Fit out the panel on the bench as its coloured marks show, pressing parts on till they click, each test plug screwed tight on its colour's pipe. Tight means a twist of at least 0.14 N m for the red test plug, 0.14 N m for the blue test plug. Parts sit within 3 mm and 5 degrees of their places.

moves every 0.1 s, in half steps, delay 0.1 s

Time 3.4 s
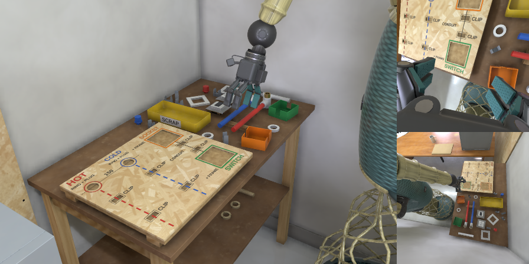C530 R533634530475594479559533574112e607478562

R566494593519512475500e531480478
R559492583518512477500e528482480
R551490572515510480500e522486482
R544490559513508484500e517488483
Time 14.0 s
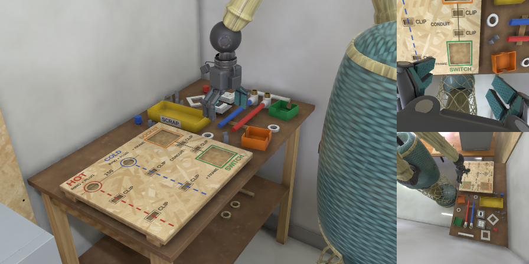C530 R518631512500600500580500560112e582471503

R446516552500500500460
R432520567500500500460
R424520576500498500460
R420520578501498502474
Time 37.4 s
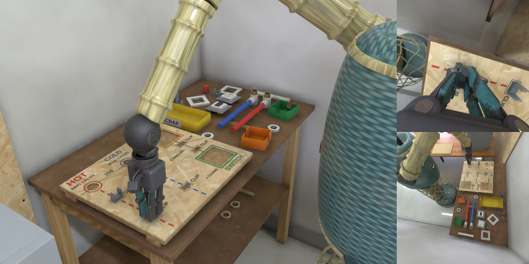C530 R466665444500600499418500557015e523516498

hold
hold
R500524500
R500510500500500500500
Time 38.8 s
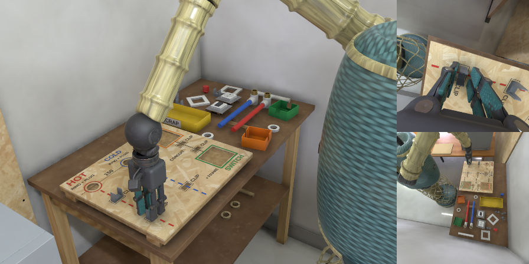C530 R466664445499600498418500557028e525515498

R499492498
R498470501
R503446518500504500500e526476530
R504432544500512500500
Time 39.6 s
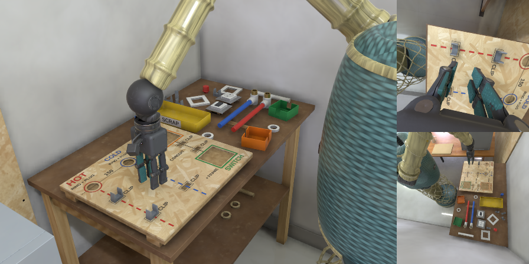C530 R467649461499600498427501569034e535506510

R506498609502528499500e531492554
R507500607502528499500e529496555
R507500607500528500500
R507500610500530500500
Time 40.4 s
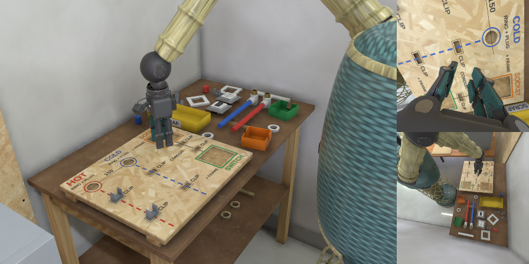C530 R469649509500600498463501593034e549504532

R507500607503528500500e527506542
R507500607503528500500e528506539
R506498606500528500500e524508537
R506498606500528500500e524510537
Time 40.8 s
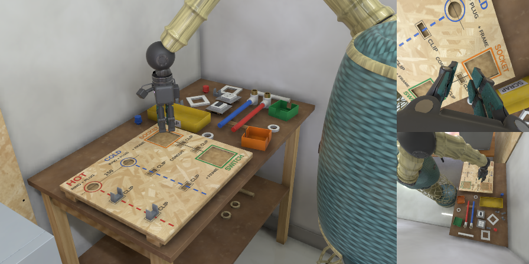C530 R470649532500600499484501599034e555506543

R506500609502528499500e521514537
R506500609502528499500e520516535
R506500609503528500500e519516533
R506500606503530500500
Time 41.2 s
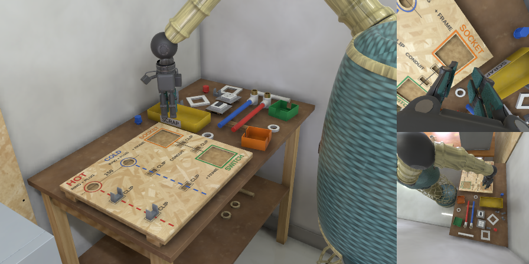C530 R471649556500600499505501600034e560509551

R506498606500530500500
R506498606500528500500
R507500607502528499500
R506500609503528500500
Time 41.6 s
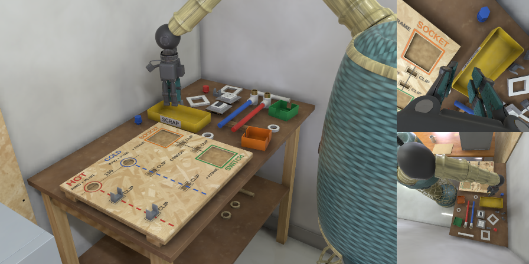C530 R473649580500600499527501596034e563514559

R504498607503528500500e510530532
R506498606503528500500
R507504607502528499500
R506512606500528500500
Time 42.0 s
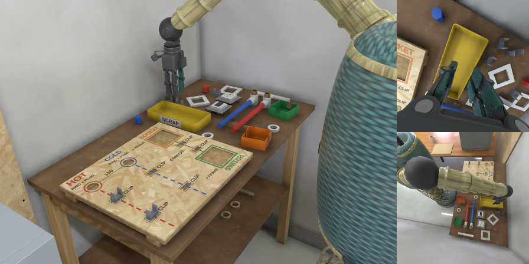C530 R474649606500600500549500587034e565523567

R504532593501526502500
R503556574503520500500
R502564548503512500500
R499554520
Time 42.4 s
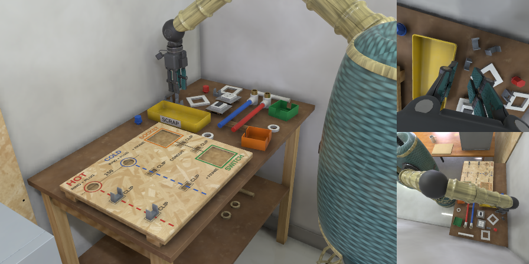C530 R475660623500600499562500579034e561535573

R501532504
R500512497
hold
hold
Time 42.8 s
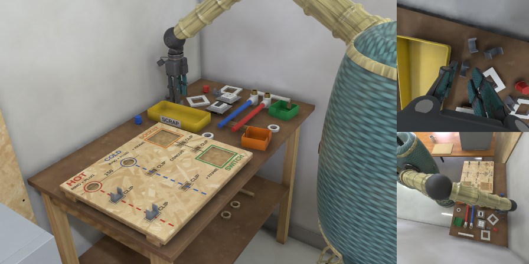C530 R475664624500600500562500578034e560537574

hold
hold
hold
R500498497
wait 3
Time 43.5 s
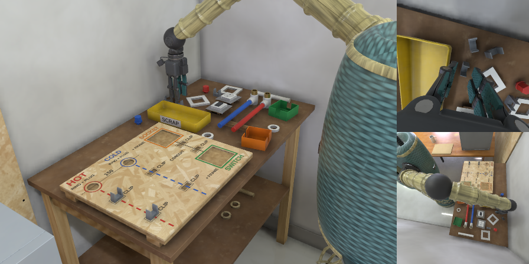C530 R475664623500600500562500579034e560537573

R500512503
R501524504500498500500
R501536504500496500500e498528514
R500540503
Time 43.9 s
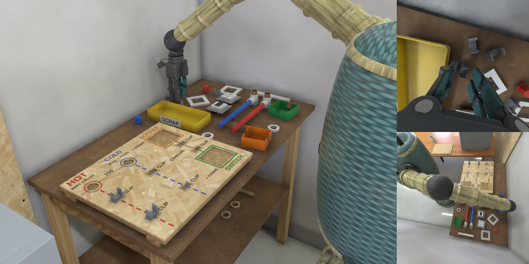C530 R475667624500600500561500579034e560539574

R501536502500498500500
R499524498
R499512498
hold
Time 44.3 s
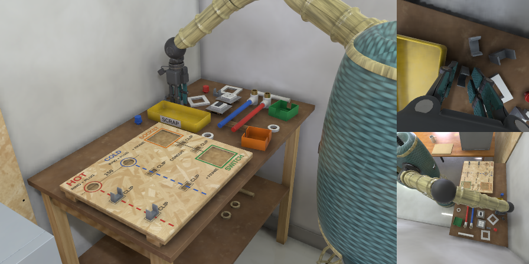C530 R475674625500600500560500580034e559544576

hold
R499498498500500500466
hold
hold
hold
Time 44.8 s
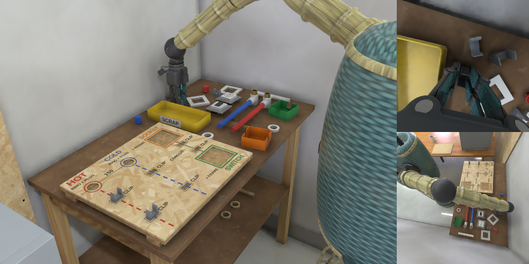C530 R475674625500600500560500580015e558544576

hold
hold
R502476499
R500452497
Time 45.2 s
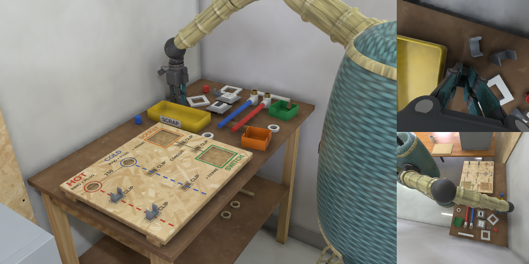C530 R475674625500600500560500580015e558544576

R498424484500494500500
R497414465500488500500
R492424437499478498500
R491448411499470498500e513444474
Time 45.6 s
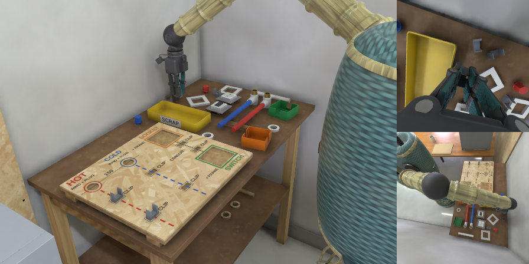C530 R474656617499600500552500585015e563531572

R489476398499464498500e507456475
R489492395499462498500e501466477
R488500393499462498500e495472476
R487500392500464500500e492474474
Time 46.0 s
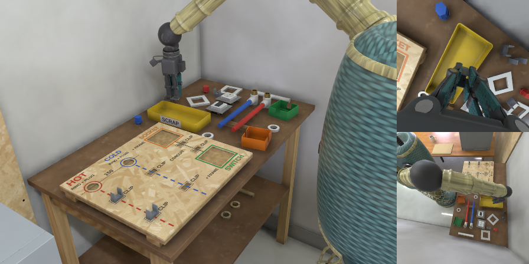C530 R472653598500600500530500595015e564524567

R487500392500462500500
R487500392497462500500
R487500392497462500500
R486500393497462500500
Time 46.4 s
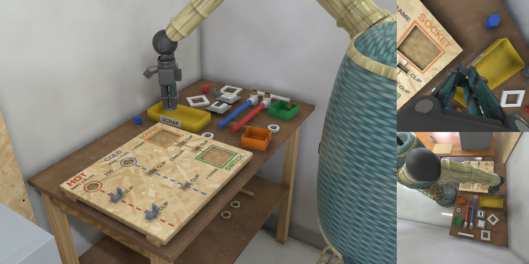C530 R470653574500600500502500600015e561518561

R487498392499462498500
R489500390500462500500e482488474
R487500392498462501500
R488500393497462500500
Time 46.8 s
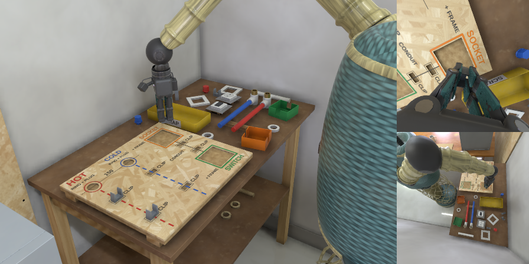C530 R467653550500600500473500596015e557515554

R487500392497462500500
R487500392500462500500
R487500392500462500500e473498468
R487500392498464501500e472504471
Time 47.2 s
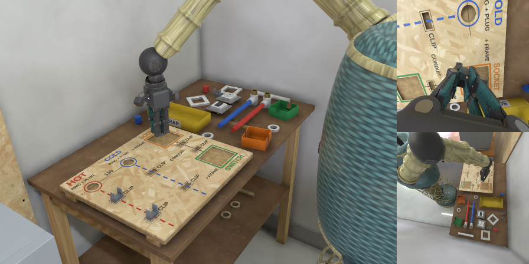C530 R464653524500600500444500583015e549513545

R488502393498464501500e470504468
R488506393497462500500
R488520400499464498500
R490534416500470500500
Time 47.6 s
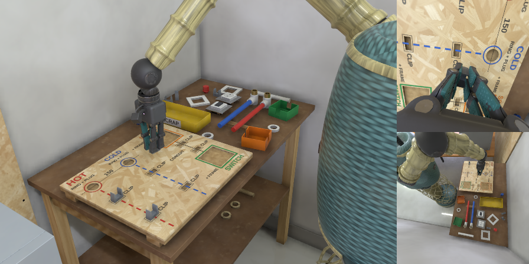C530 R462654503500600499425501566015e544513539

R495538447498482501500
R497536475498492501500
R500522493
hold
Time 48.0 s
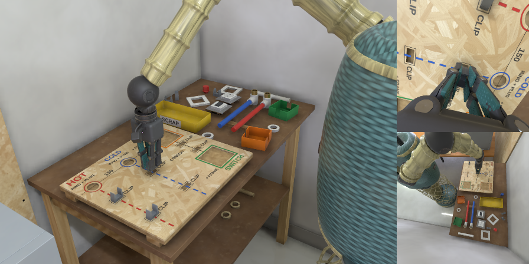C530 R461662493500600499418501557015e536518533

hold
hold
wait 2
R498500501
R498502501
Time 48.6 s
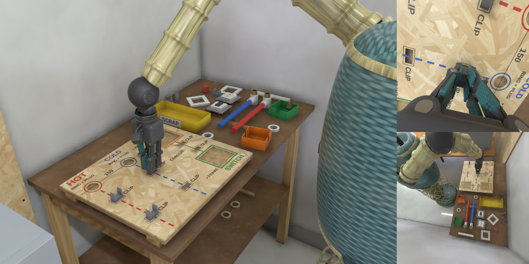C530 R461662494500600499418501557015e536518533

hold
hold
hold
hold
R499500498
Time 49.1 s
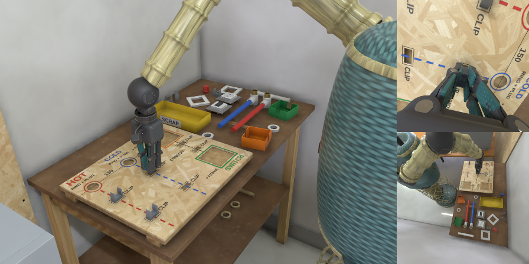C530 R461662494500600499418501557015e536518533

R498508497
R499514498
R500518500
R500518500
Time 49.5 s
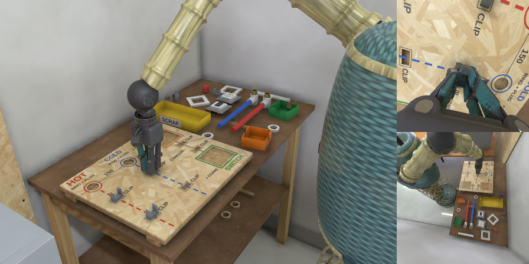C530 R460665493500600499418501557015e534520532

R500518500e492512503
R500522500e492514503
R500530500500498500500e488518501
R500538500
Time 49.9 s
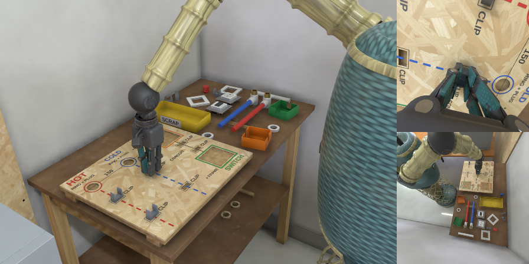C530 R461666493499600499418500557015e534521532

hold
hold
R500524500
R500510500500500500500
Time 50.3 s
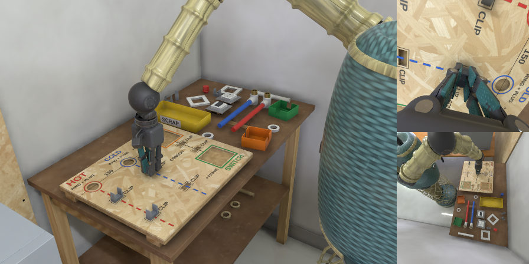C530 R461666493499600499418500557015e534521532

R500502500
R500496500
R500494500
hold
R501494502
hold
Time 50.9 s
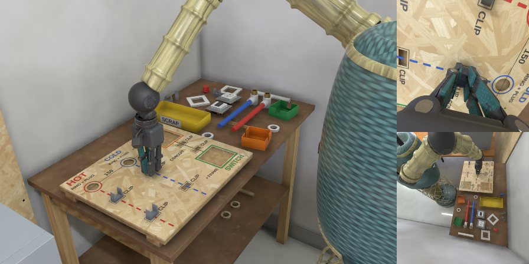C530 R461666493499600499418500557015e534520532

R501494502500500500513
hold
hold
hold
R499498498
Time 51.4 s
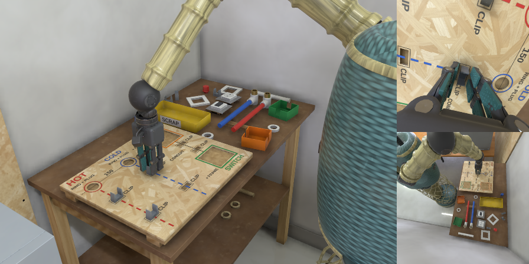C530 R461665494499600499418500557028e535520533

R500480500
R503458508500502500500
R511440526500508500500
R519432548500514500506e555460530
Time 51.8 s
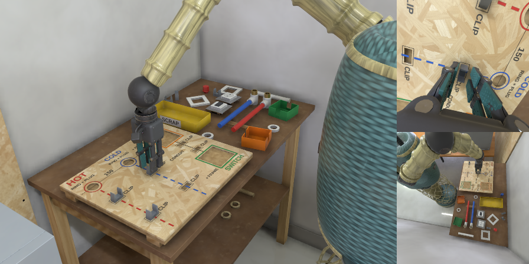C530 R461660494499600499418500558028e537517533

R527446574500520500500e560468541
R534470593500526500500e557478546
R536490599499530498500e550486543
R535496602502530499500e547490543
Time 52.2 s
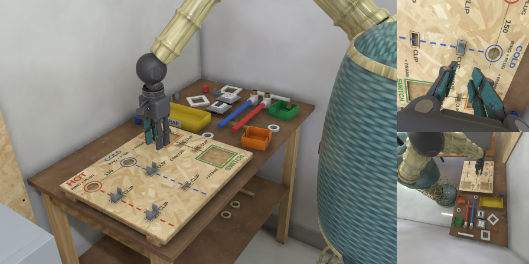C530 R466649509499600499427500569034e549510541

R537500601502530499500e546494541
R537500601500528500500
R538500603500530500500
R538500603502530499500
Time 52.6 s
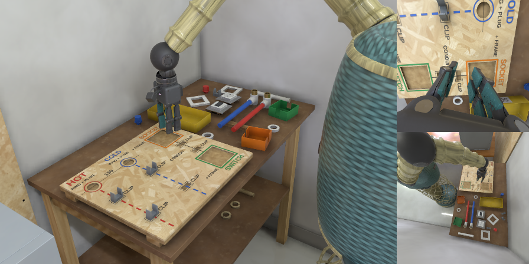C530 R475649534499600499447500585034e562508553

R539500600502530499500
R536498599502528499500e544504538
R537498601502528499500
R537500604502530499500
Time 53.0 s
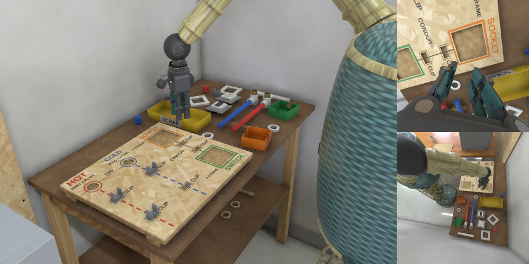C530 R482649553499600499465500594034e570508558

R536500599500530500500
R536498599500528500500
R539498600502528499500e536512531
R538500603502530499500
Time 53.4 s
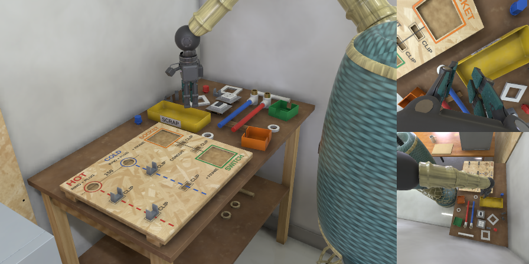C530 R490649576499600499486501599034e579510566

R537500601502530499500
R536498599502530499500
R536498599502528499500e528518526
R537500601502528499500e530522528
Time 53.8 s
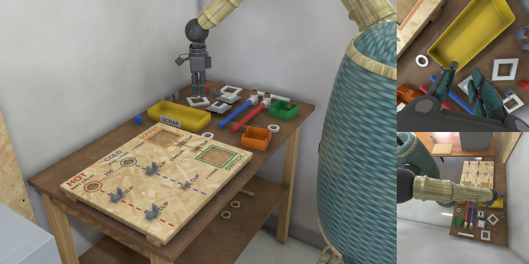C530 R499649601500600499511501599034e588514574

R537500601500530500500
R537500601501530502500
R538498598503528500500
R536498597502528499500
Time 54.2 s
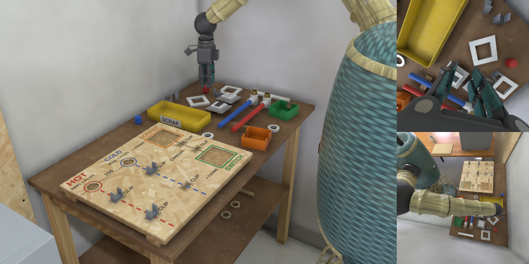C530 R506649621500600499530501595034e592518578

R535508598502528499500e511534526
R534522593502528499500e506542530
R527544576503522500500
R519562555503516500500
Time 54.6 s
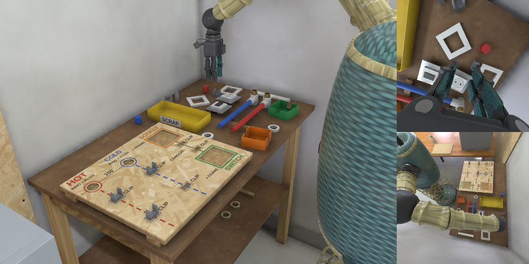C530 R514651642500600499550500587034e594526584

R510560527502510499500
R503544508
R500520500
R502506499
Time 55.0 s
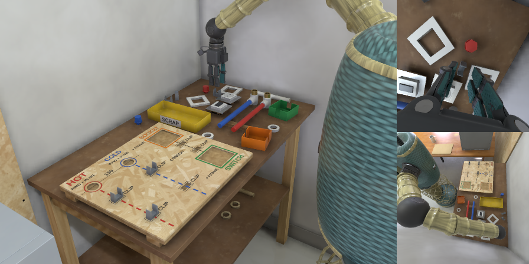C530 R516663650501600500557500582034e591534588

R498498497
hold
hold
hold
